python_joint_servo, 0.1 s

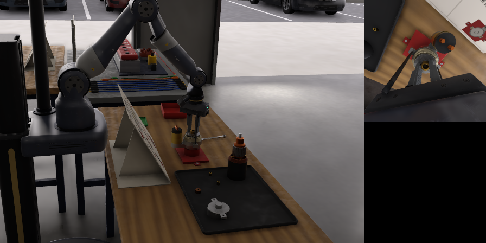R joints 0 49 87 0 44 -51, 525 -2 119, -1 0 -100, -77 64 1, 21. Torso joints 587. Base. Camera 40 -1538 783, 26 90 -36, 97 -26 4
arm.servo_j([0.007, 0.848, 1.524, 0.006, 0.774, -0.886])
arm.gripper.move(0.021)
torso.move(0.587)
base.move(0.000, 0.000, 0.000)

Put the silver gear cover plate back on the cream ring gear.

arm.servo_j([0.007, 0.853, 1.523, 0.006, 0.770, -0.887])
arm.gripper.move(0.000)
